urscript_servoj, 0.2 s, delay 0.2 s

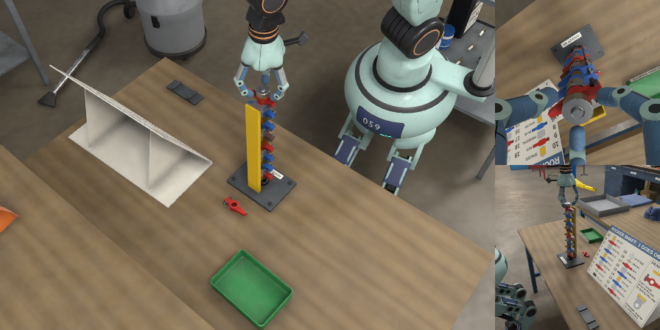R joints 29 4 93 5 73 -51, 385 -197 371, 1 0 -100, 93 36 1, 45, tips 0 -31 147, 26 15 147, -26 15 146. Torso joints 205. Base. Camera 1076 217 1171, -49 -33 -80, -53 85 -2
servoj([0.4982, 0.0701, 1.6303, 0.0925, 1.2789, -0.8892])
rq_move(175)
set_thumb([0.000, -0.031, 0.147])
set_index([0.026, 0.015, 0.147])
set_middle([-0.026, 0.015, 0.146])
set_torso([0.205])
set_base([0.000, 0.000, 0.0000])

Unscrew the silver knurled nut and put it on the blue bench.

servoj([0.4989, 0.0745, 1.6260, 0.0921, 1.2853, 0.0011])
rq_move(174)
set_thumb([0.000, -0.030, 0.146])
